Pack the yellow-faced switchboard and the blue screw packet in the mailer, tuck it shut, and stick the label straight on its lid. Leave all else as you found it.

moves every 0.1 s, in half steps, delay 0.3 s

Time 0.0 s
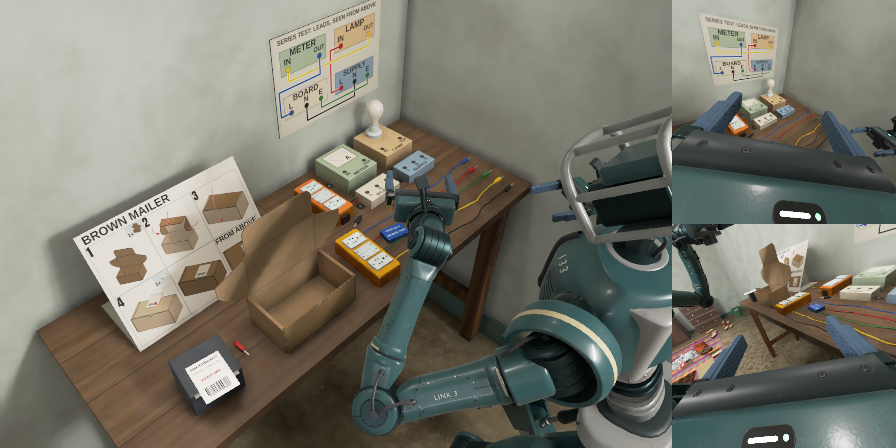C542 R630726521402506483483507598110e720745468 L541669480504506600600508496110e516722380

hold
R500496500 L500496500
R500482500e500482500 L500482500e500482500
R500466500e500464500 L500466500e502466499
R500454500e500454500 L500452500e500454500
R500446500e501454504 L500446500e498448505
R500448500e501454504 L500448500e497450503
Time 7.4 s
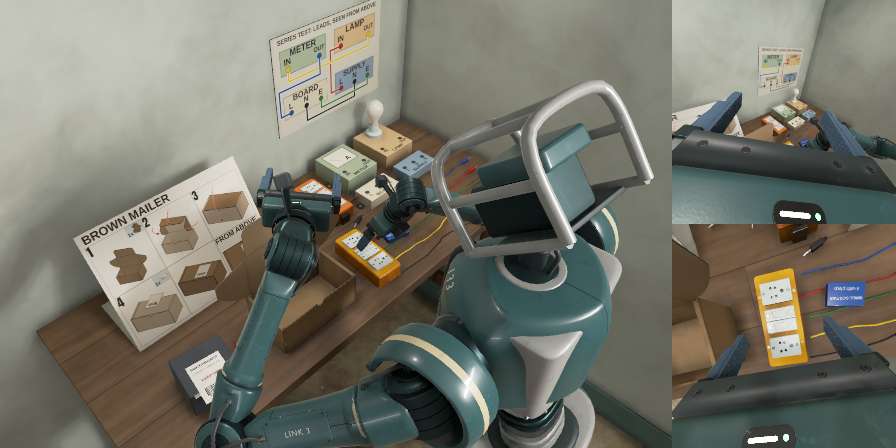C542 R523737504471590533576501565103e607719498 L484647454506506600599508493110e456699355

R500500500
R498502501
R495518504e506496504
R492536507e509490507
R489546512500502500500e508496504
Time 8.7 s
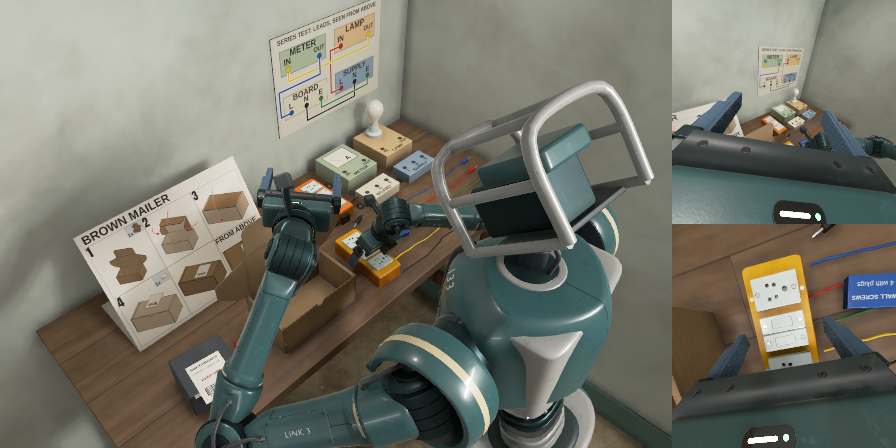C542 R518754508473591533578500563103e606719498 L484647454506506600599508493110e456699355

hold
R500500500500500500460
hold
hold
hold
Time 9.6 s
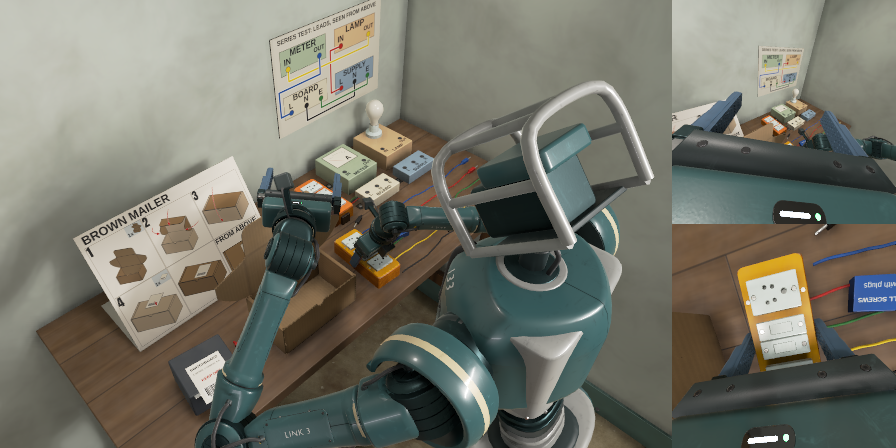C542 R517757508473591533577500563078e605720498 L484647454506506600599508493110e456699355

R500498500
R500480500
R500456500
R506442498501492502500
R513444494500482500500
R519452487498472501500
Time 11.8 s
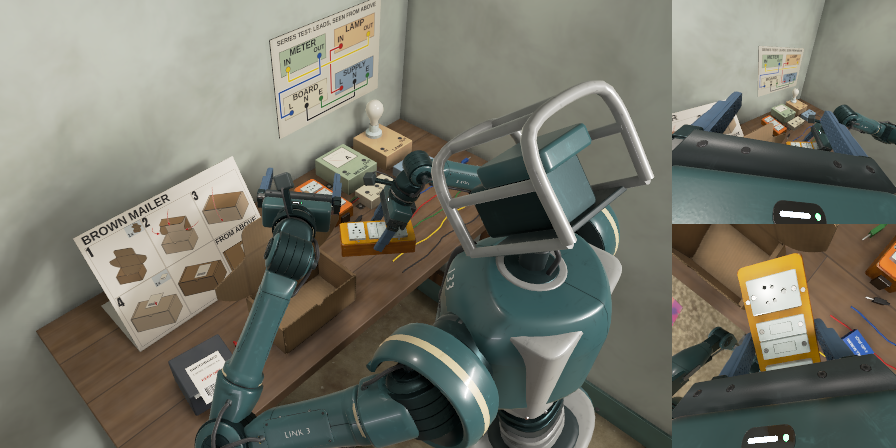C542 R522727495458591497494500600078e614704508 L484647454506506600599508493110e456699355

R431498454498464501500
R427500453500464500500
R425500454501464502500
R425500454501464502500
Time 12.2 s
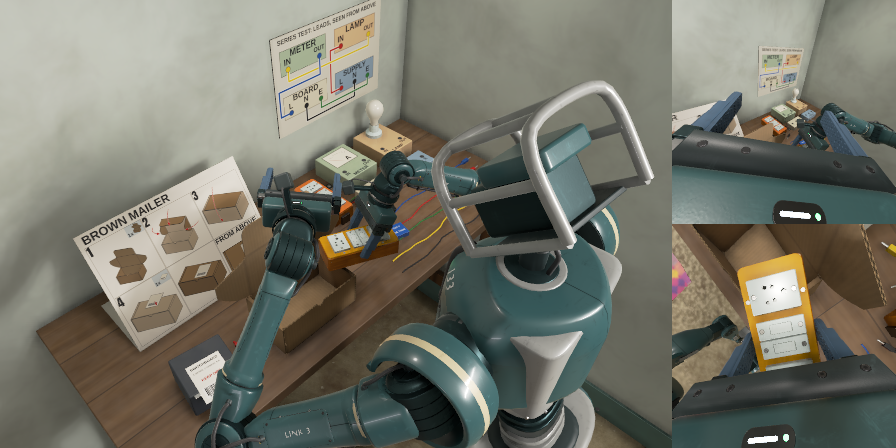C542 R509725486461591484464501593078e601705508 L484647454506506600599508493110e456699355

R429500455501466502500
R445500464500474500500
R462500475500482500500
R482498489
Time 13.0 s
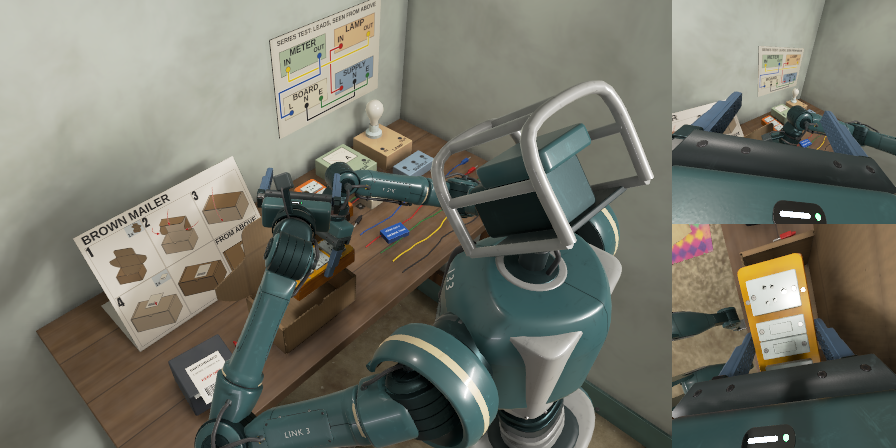C542 R486726472470591471432500573078e572702500 L484647454506506600599508493110e456699355

R485502493 L487516500494504502500
R469506483502498499500 L475534500489510504488
R459512478 L458554502483516506500
R456516477 L446568502479522507490
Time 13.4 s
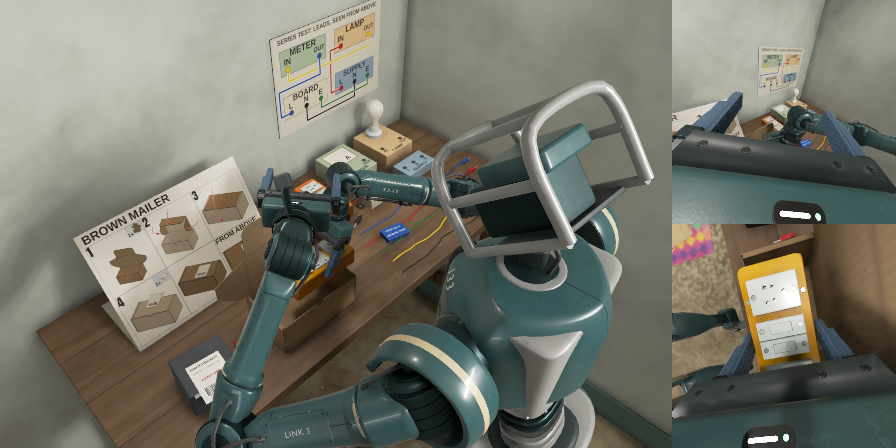C542 R485726471469590471432500573078e572703500 L484647454507506600599508493105e456699355

R469530483 L439576502477524508500
R485548493500500500500 L439576502477524508489
R497560499e506530485 L439578502475524509500
R500560500 L439578502475524509488
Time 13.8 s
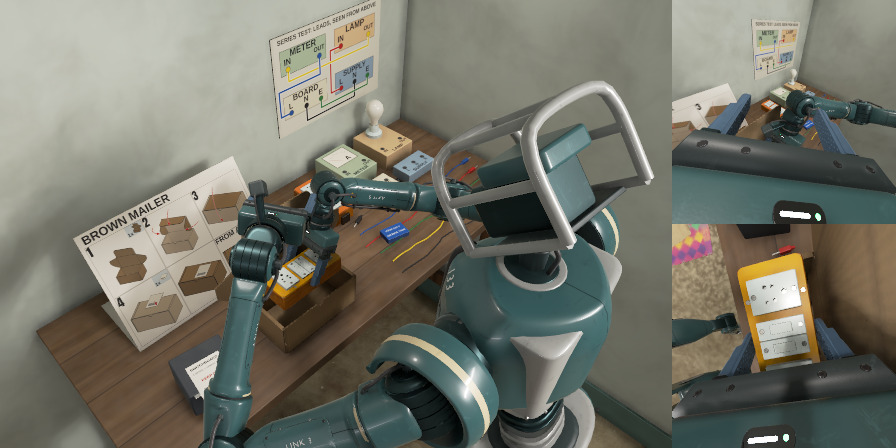C542 R477729467470591471431500573078e565702496 L474659455519520596597511479087e457699347

R499562498 L439576500476522510500
R502560499 L441576499476522510487
R502550499 L443574501474524509500
R501536502 L446572502474524509490
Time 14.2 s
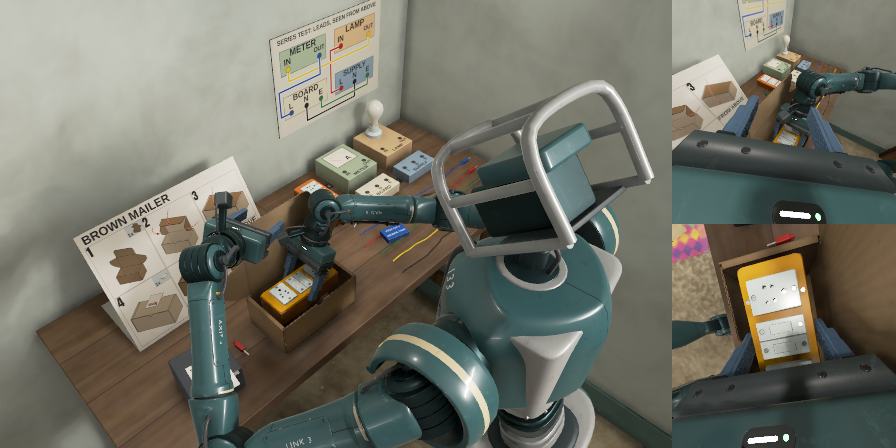C542 R476742466470591471431500573078e565707493 L461676455533537587591511460066e457700347

R500526500 L451568504476522510500
R502520499 L455566505476522510490
R502518499 L467558507475522509500
R500520500500500500510 L480548509477520508494
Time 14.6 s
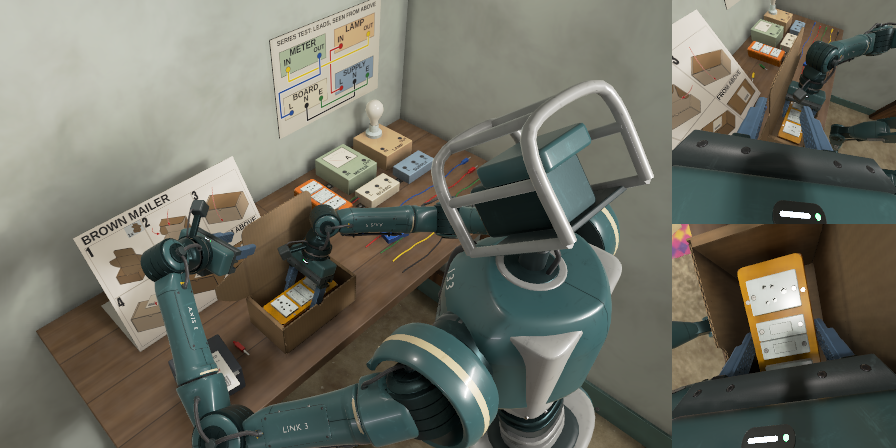C542 R476752466470591471431500573078e566711491 L449692455544554571582508443047e456697355

R500514500 L488534508484516508500
R502502499 L493522505487510506500
R506480504 L496512501
R509456507 L498504501498502501500
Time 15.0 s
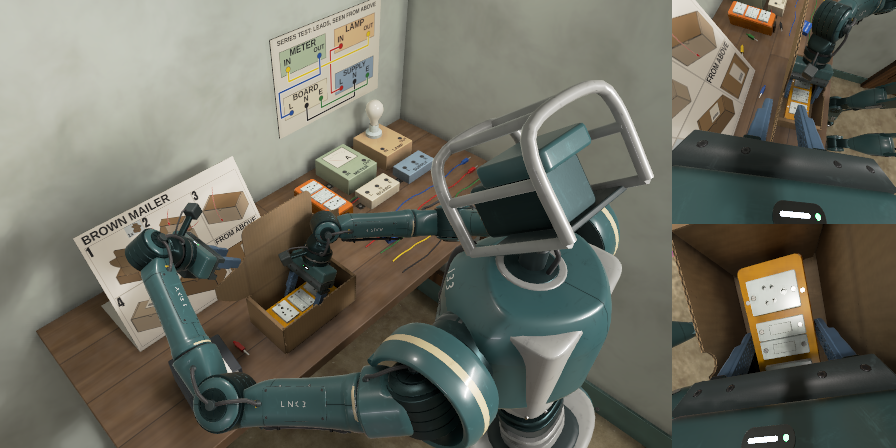C542 R476756466470591471431500573080e567712491 L444703457550566555572502431032e455692367

R510432511
R514420516 L500500500500500500500
R527422524498500501500
R540432531497502503495
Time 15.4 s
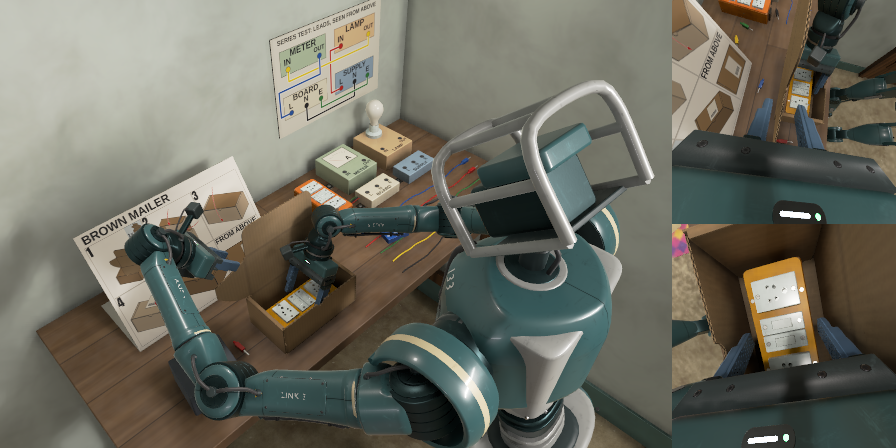C542 R477750467470591471431500573088e568711492 L443706457552571549568500427032e455690371

R559456543496506506500e564504533
R576478554493510509493
R582494560493510509500
R583498562493510509497
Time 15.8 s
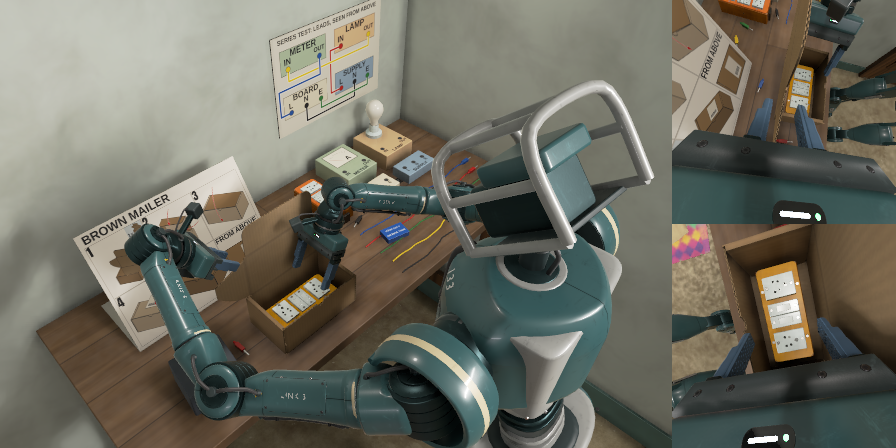C542 R482736472468590471432500573088e572706498 L443706457551571549569500427032e455690371

R582504565493508509500
R577510571492508507500
R572514573494508506500
R570518575494508506497
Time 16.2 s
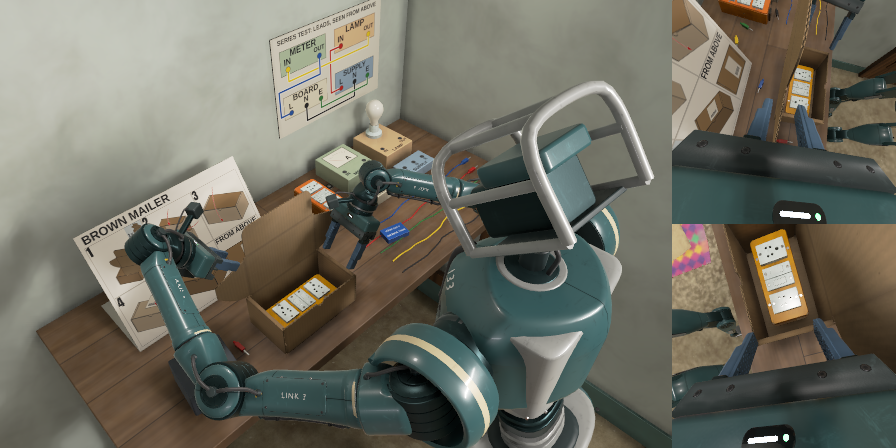C542 R501733486459586469438499578078e593708505 L443706457551571549569500427032e455690371

R569520578496506506500
R567522578496506506500
R565526579496506506500
R564528580496506506496
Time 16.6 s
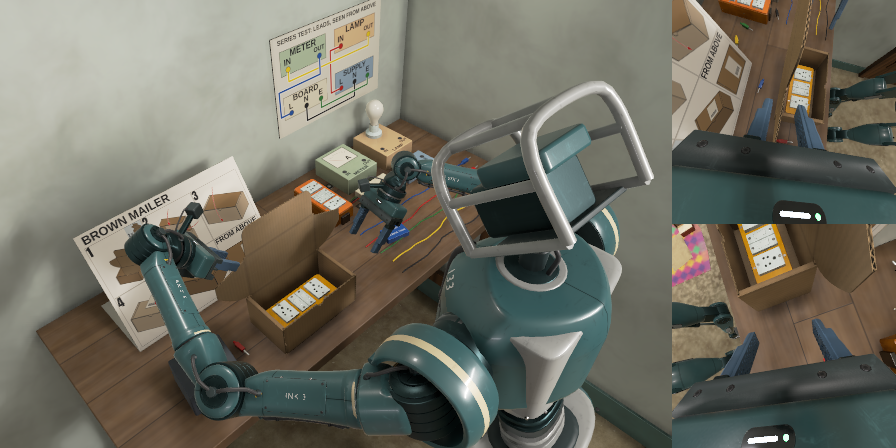C542 R517736501453582467443500582075e613707506 L443706457551571549569500427032e455690371

R562528580496506506500
R561528578496506506500
R560526576496506506500
R557526573498506505500
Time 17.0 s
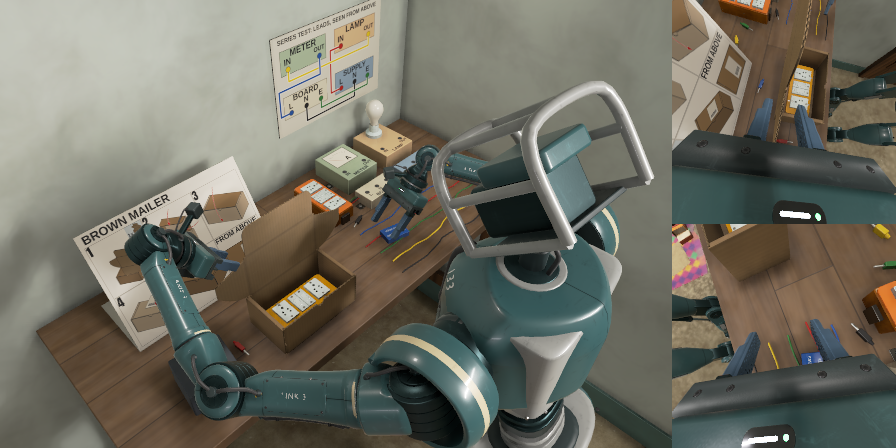C542 R530741518448578467446500584071e626704505 L443706457551571549569500427032e455690371

R546520558497504503500
R531514540
R515506520500502500500
R505502507
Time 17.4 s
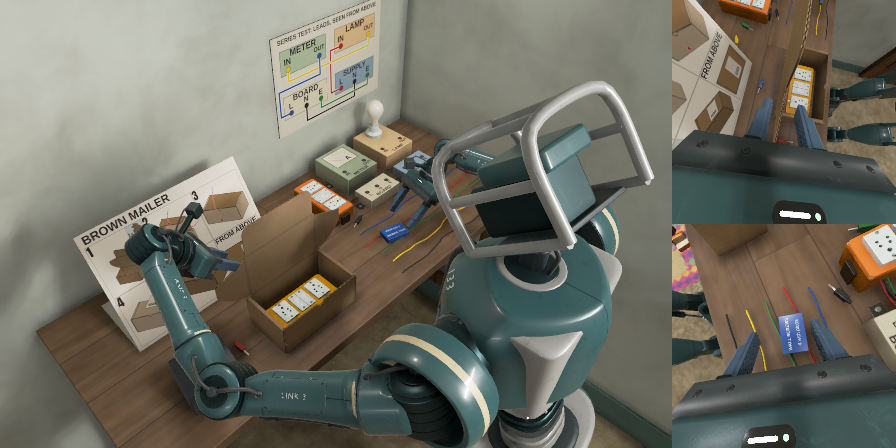C542 R543747534443575467450500586071e632703504 L443706457551571549569500427032e455690371

hold
hold
R488520489
R475538483501502502500
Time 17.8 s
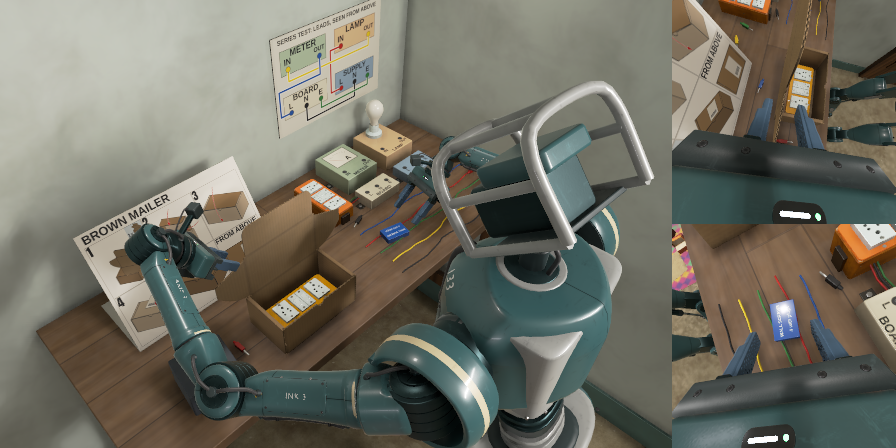C542 R546748538442575467450500587071e632703504 L443706457551571549569500427032e455690371

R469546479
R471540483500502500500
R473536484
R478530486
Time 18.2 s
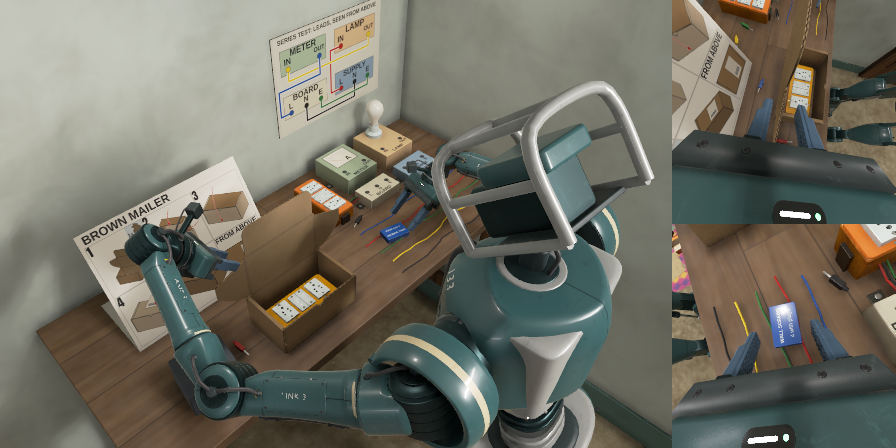C542 R542753536441574468451500587071e630705504 L443706457551571549569500427032e455690371

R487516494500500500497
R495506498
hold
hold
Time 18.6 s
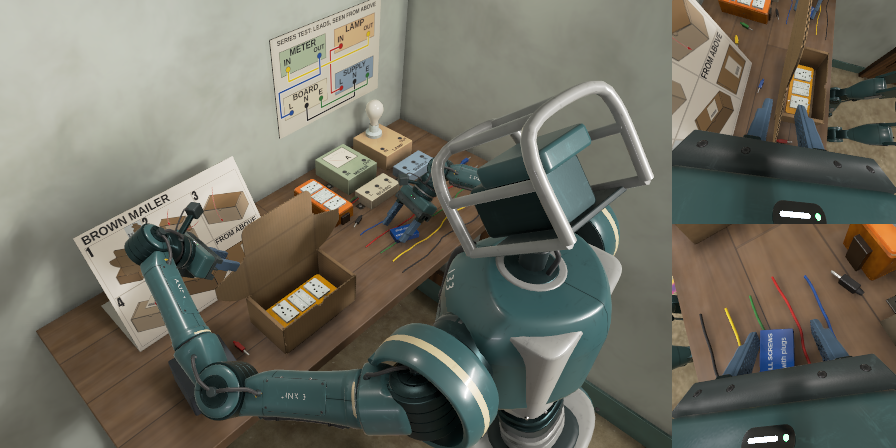C542 R537760533442574468452500587071e627709502 L443706457551571549569500427032e455690371

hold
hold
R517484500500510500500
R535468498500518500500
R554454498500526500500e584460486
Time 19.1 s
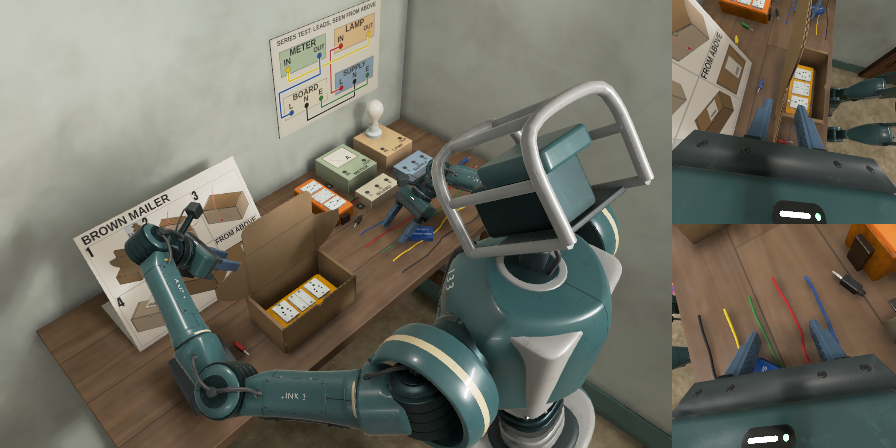C542 R537760533442574467451500587068e626709502 L443706457551571549569500427032e455690371

R563450497500532500500
R563460497500536500500
R556474497500536500500
R547492496500534500500
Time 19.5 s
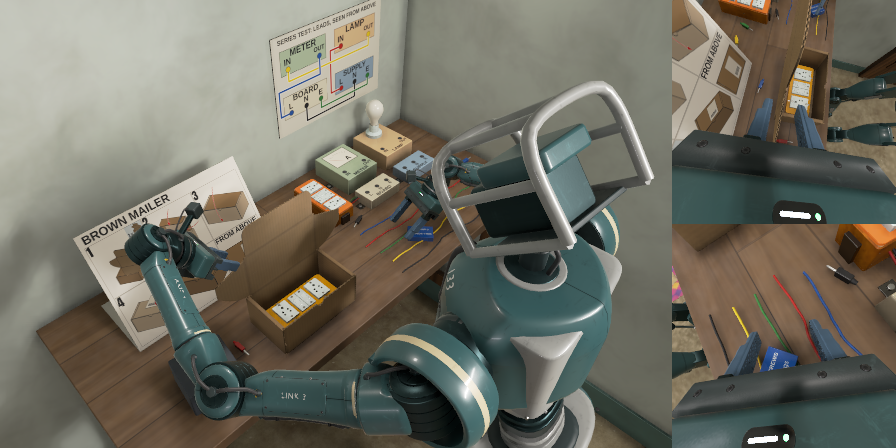C542 R544755533438574475462500593068e637704501 L443706457551571549569500427032e455690371

R540504499501534502500
R534516501501534502500
R524524502500532500500
R501534502500520500500
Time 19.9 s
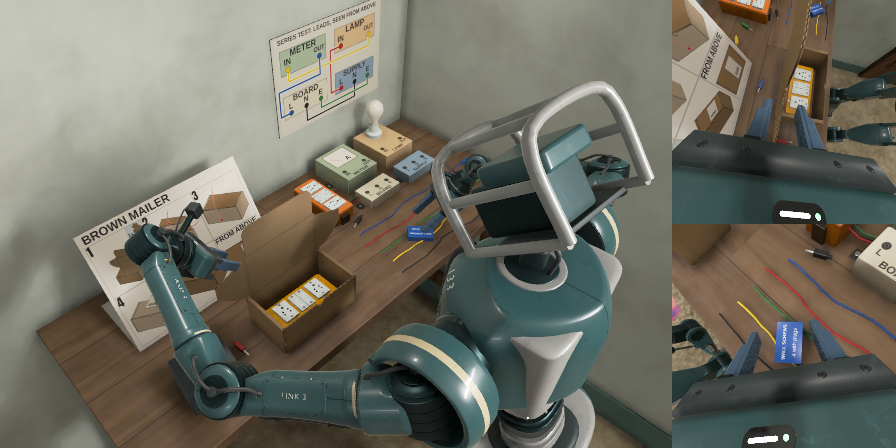C542 R556749532434575492488500599068e653686498 L443706457551571549569500427032e455690371

R478538503500508500500
R472538503 L501500502
R473530503
R485516501
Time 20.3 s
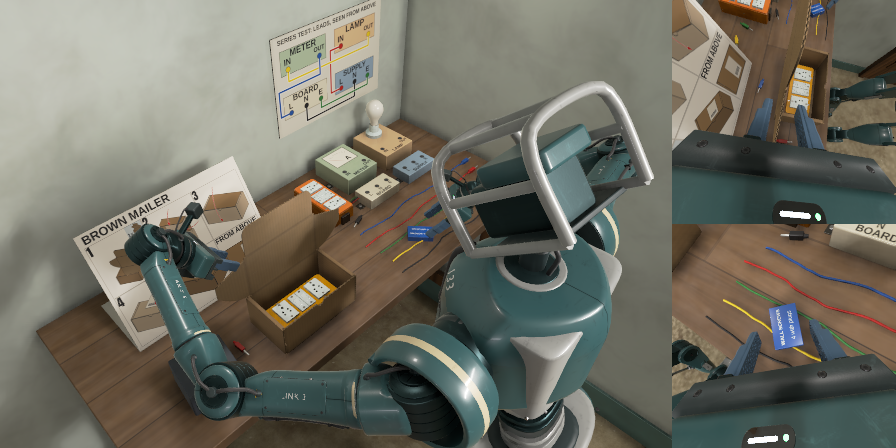C542 R560754532433574506509500600068e655677498 L443706457551571549569500427032e455690371

R494506502
R501500502
hold
R500498500500500500462
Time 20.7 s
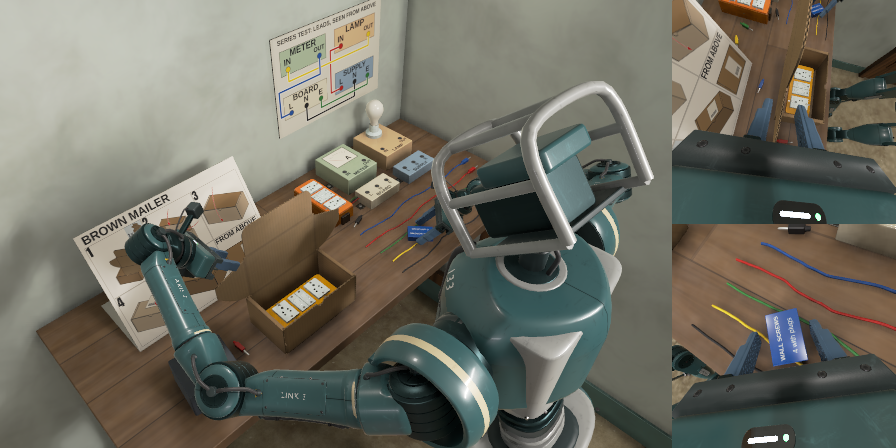C542 R555760533433574506510500600068e653691496 L443706457551571549569500427032e455690371

hold
hold
hold
hold
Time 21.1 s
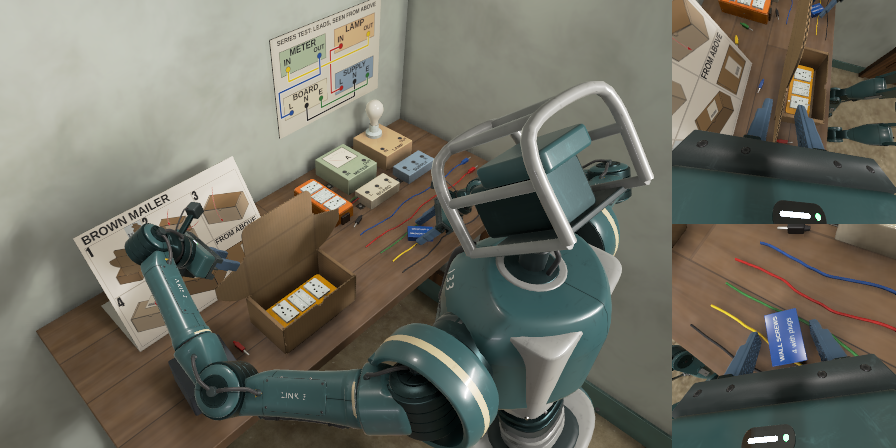C542 R555760533433574507510500600068e653691496 L443706457551571549569500427032e455690371

hold
hold
hold
R500496500
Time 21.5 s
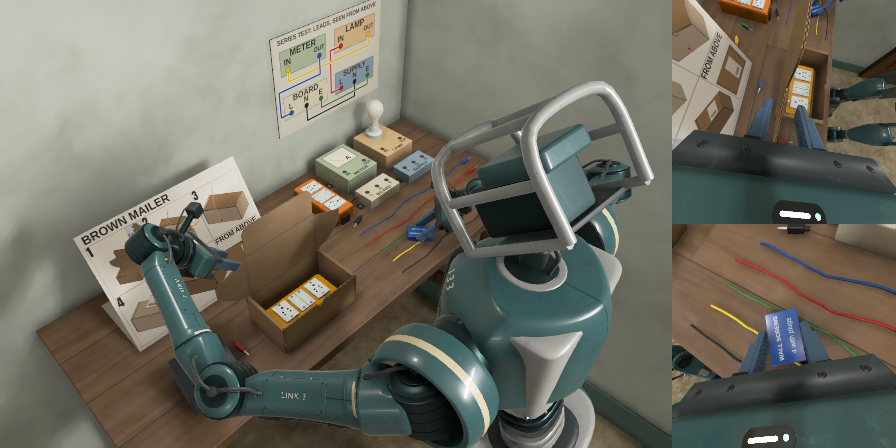C542 R555760533433574507510500600043e653691497 L443706457551571549569500427032e455690371

R499478498
R495456498
R481446488500496500500
R465448472500490500500
R443458452500484500500
R426464439500480500500
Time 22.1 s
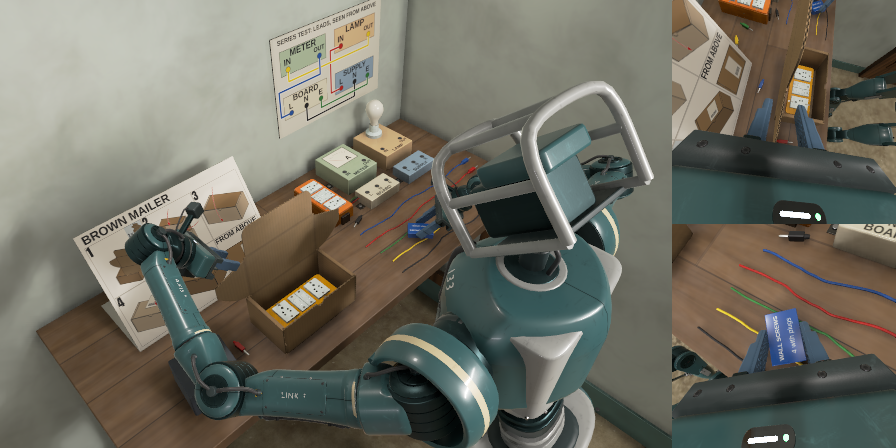C542 R554755533433574507510500600043e654687497 L443706458551571549569500427032e455690371

R418466433500480500500
R416464434498480501500
R418466433498478501500
R418466433500478500500
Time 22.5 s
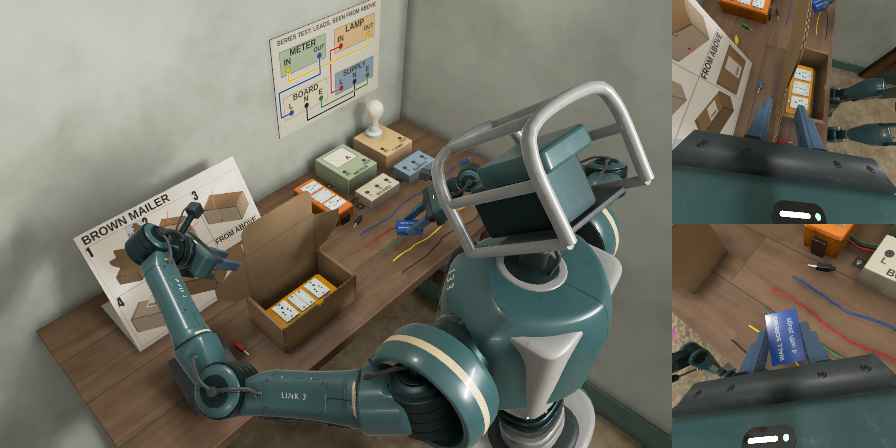C542 R546747525433574501501500600043e650692499 L443706457551571549569500427032e455690371

R420466433501478502500
R417468431501478502500
R418470433500476500500
R418472433498476501500
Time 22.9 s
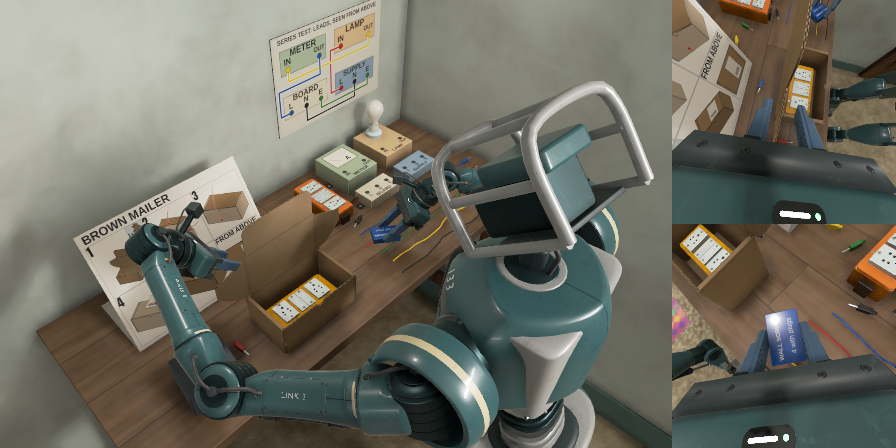C542 R526738509434575489484500599043e636704501 L443706457551571549569500427032e455690371

R419476431498474501500
R418480429500472500500
R418484429500470500500
R418490429500468500500
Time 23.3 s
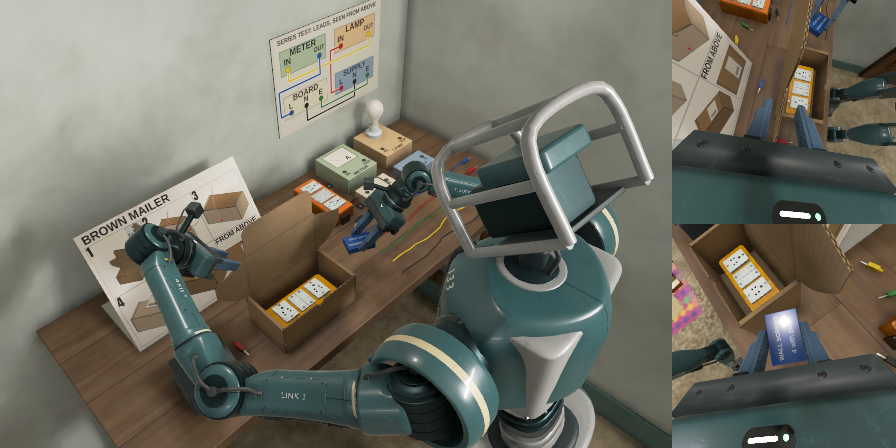C542 R509732495437574478467500594043e616711503 L443706457551571549569500427032e455690371

R421496430501468502500
R427500436501468502500
R444502449500474500500
R460502465500482500500
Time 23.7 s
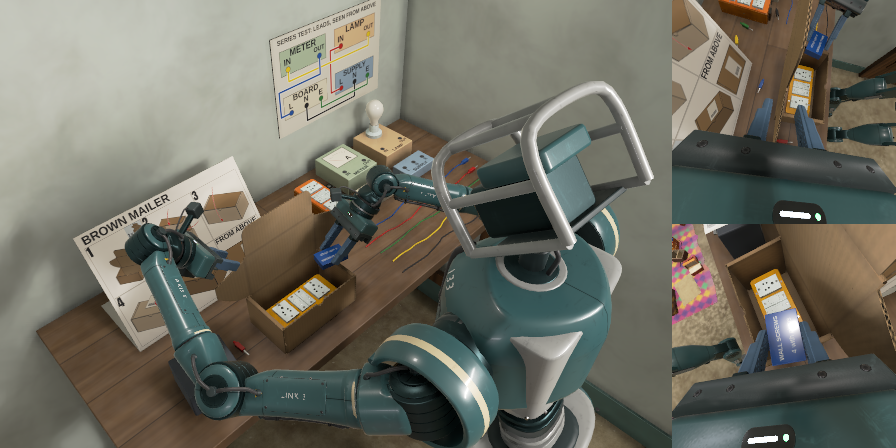C542 R491729480444575465447500585043e593713502 L443706457551571549569500427032e455690371

R481500483
R494500496
hold
R500500500
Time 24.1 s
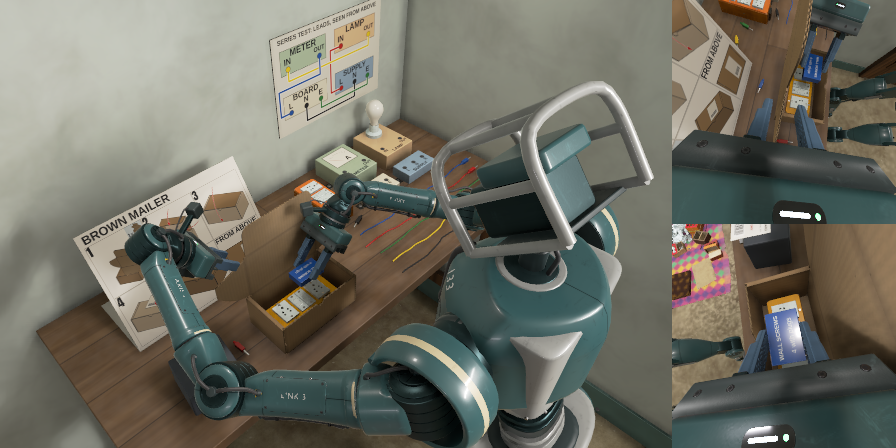C542 R479729468451575455432500573043e577711498 L443706457551571549569500427032e455690371

R499502498
R492514494498498501500
R483528489
R481540488
R483544489e490520478
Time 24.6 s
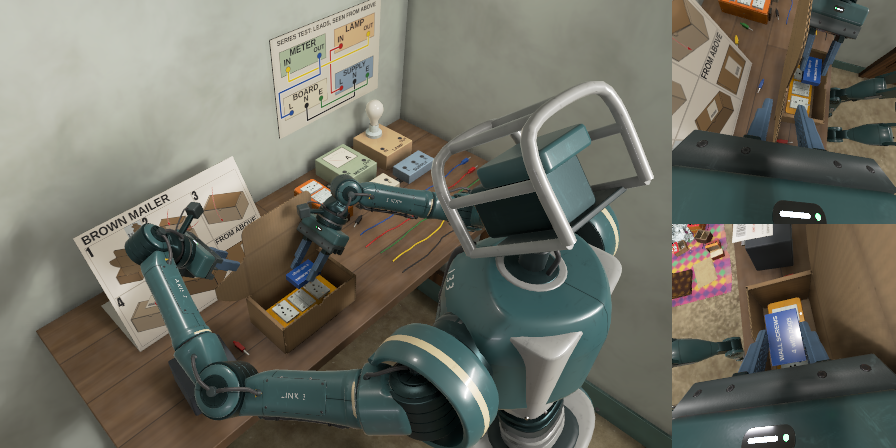C542 R478729468451575454431500573043e576711497 L443706457551571549569500427032e455690371

R492546494
R497544497
R500536500
R500526500
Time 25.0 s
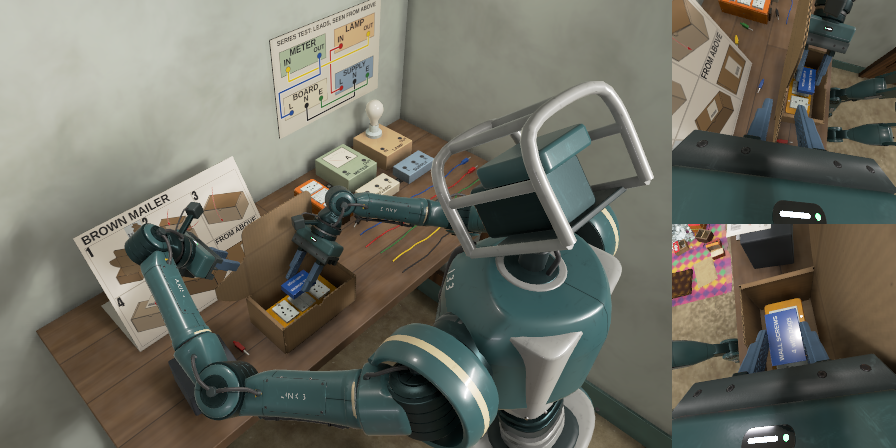C542 R475735466452574453430500572043e574714494 L443706457551571549569500427032e455690371

R500522500
R502518499500500500513
R500510500
hold
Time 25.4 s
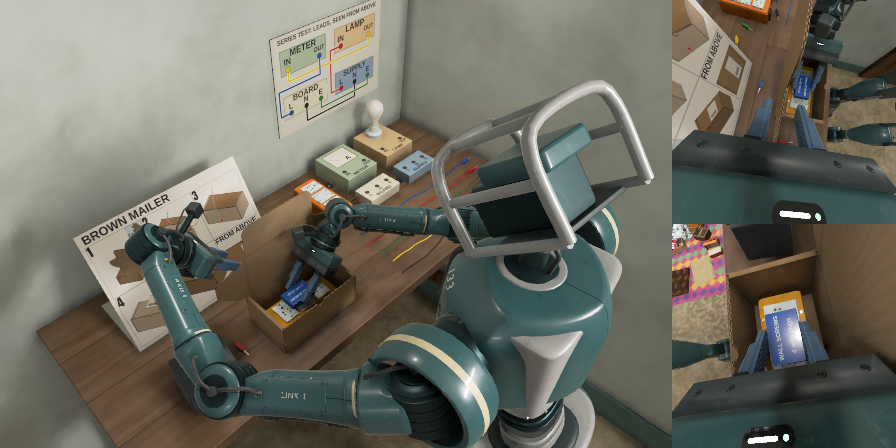C542 R474744465451574453431500572043e575717492 L443706457551571549569500427032e455690371

hold
R503496501
R509476507
R514454516500500500496
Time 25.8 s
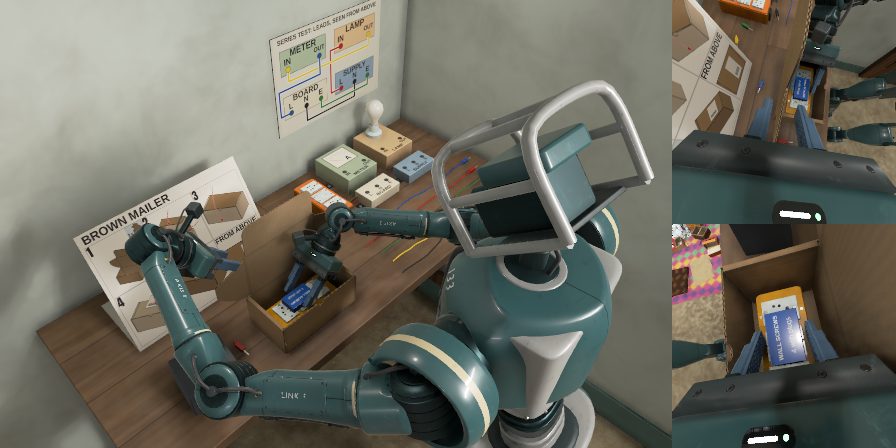C542 R474747465452574453431500572056e575718491 L443706457551571549569500427032e455690371

R520430521
R522416520499500498487
R519402519
R517396513500498500483
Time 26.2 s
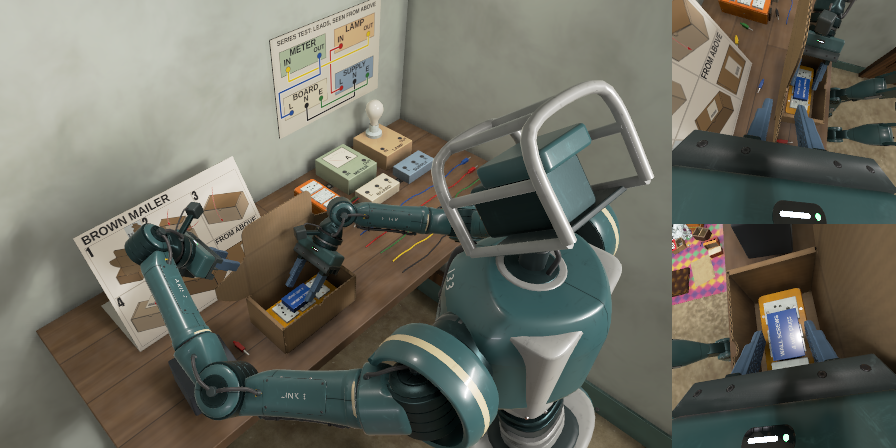C542 R475743466451574453431500572055e576716493 L443706457551571549569500427032e455690371

R515392514
R515392512500500500483
R515392512e482454517
R515392512500500500483
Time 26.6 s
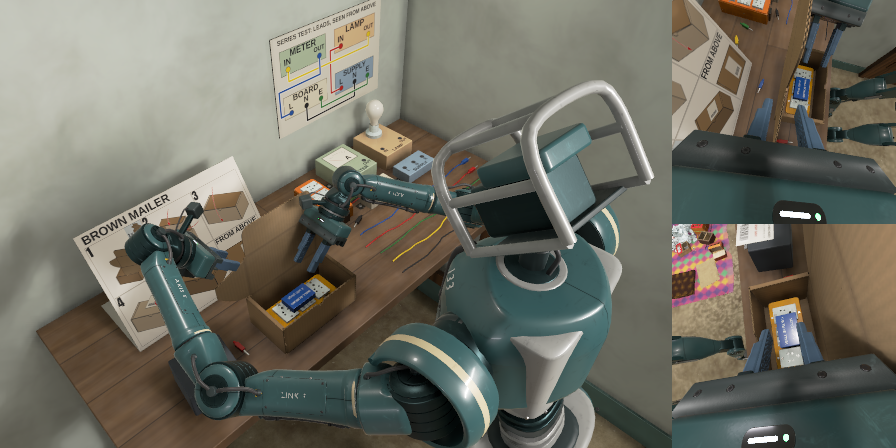C542 R480722471452574453431500572030e577708500 L443706457551571549569500427032e455690371

R505394520
R490404533
R464432548
R444464558
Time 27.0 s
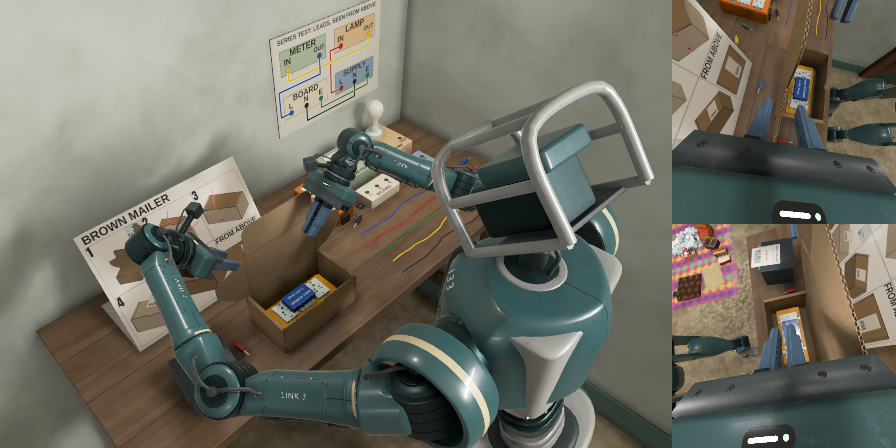C542 R483699473452574454431500572004e574698504 L443706457551571549569500427032e455690371

R446486551
R460494537500500500500
R479500520
hold
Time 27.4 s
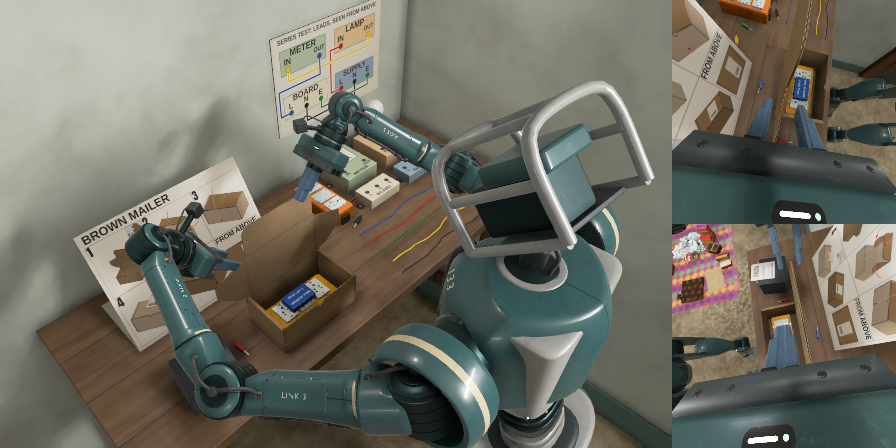C542 R479684481452574453430500572000e566685504 L443706457551571549569500427032e455690371

R498502501
hold
R497502499 L501504502
R485508499 L510520509
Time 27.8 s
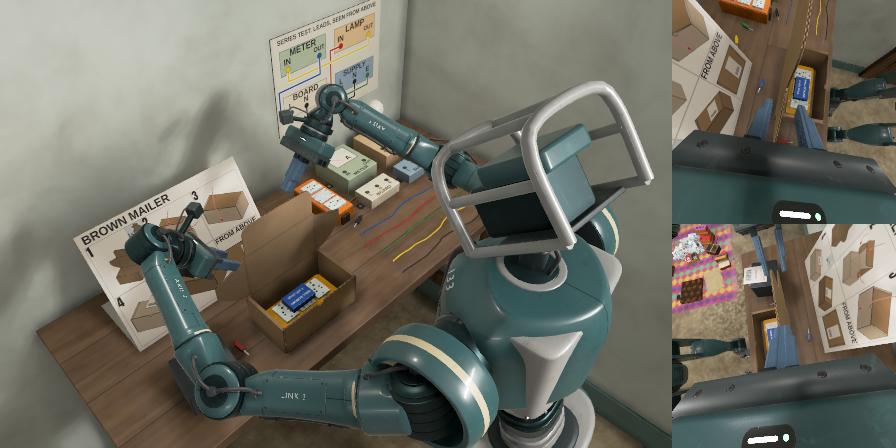C542 R472683487452574453430501572000e562681502 L443706457551571549569500427032e455690371

R470516498 L521536518500500500497
R459522497502502499500 L527548524
R458526495 L529548528500498500495
R470532492 L528544526
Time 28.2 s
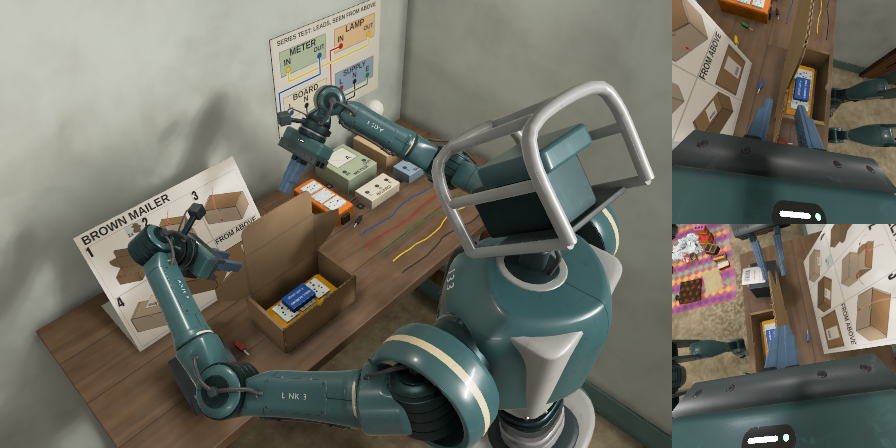C542 R470684487452574453430500572000e561681501 L443707458551571549569500427032e455691371

R481536488 L525538523500500500497
R490534489 L522534522
R494526489 L519528519
R495516493 L511518509
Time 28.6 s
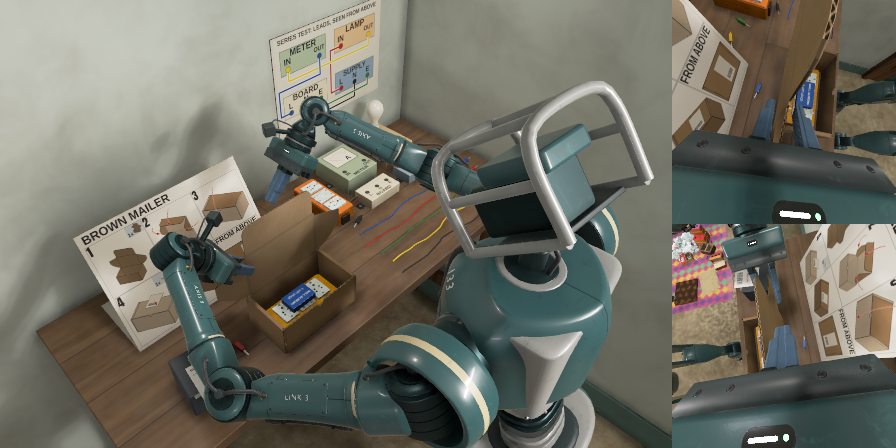C542 R462689486452575454431500572000e556680497 L449717464551571549569500428025e457696373

hold
hold
L500498500500500500478
hold
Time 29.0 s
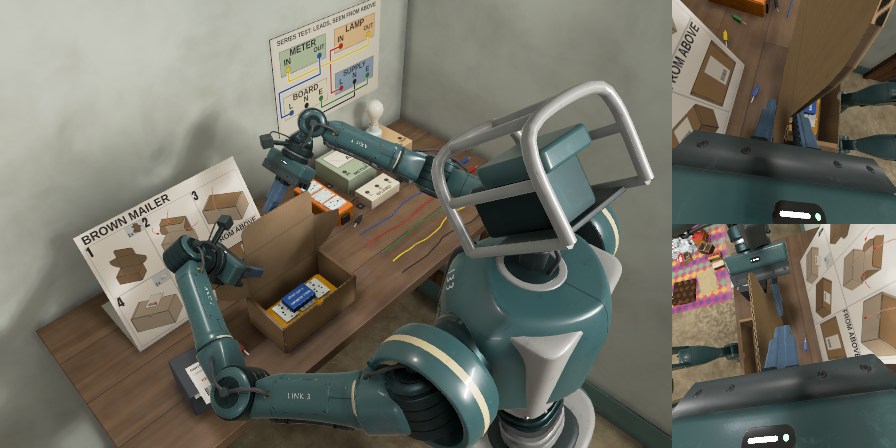C542 R461695484452575454431500572000e555683496 L453723467551571549569500428022e459699375

hold
hold
hold
hold
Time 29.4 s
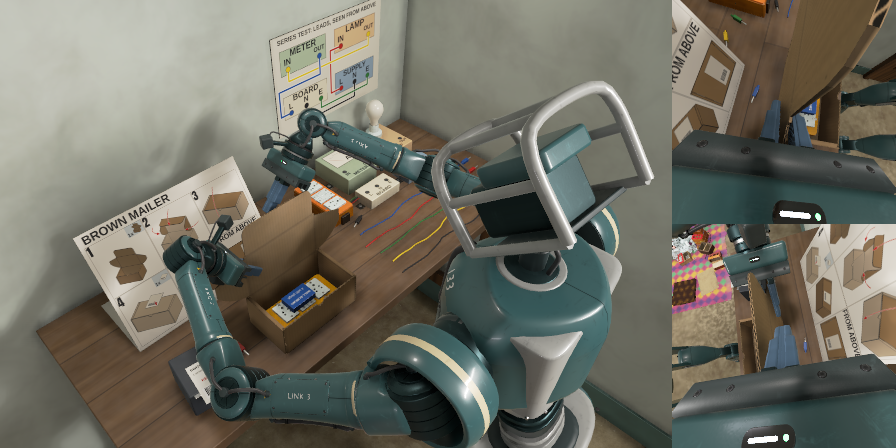C542 R461695484452575454431500572000e555683496 L453723467551571549569500428012e459699375

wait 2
R504500499
R512500487503500503500
R523500475506500506500
R531500468509500507500e532536514
R534502465510500509500
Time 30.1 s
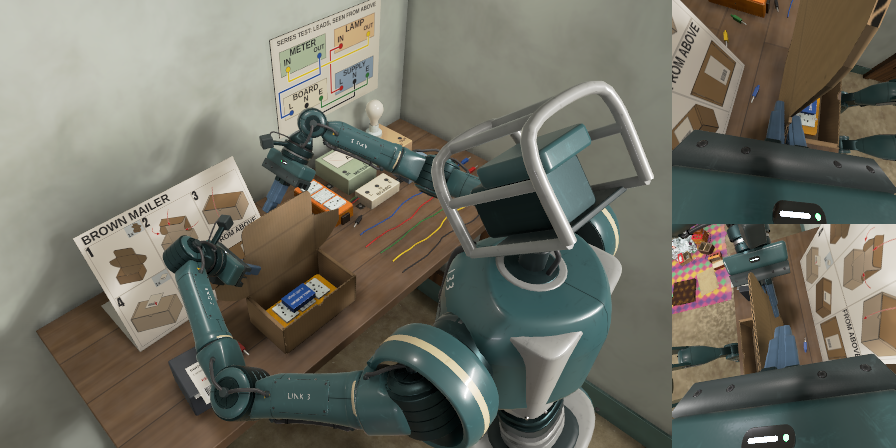C542 R461695484452575454431500572000e556684496 L453723467551571549569500428003e459699375

R532510464510500511500
R532516464511500513500
R531526466513498512500 L496500501
R527534469512498511500
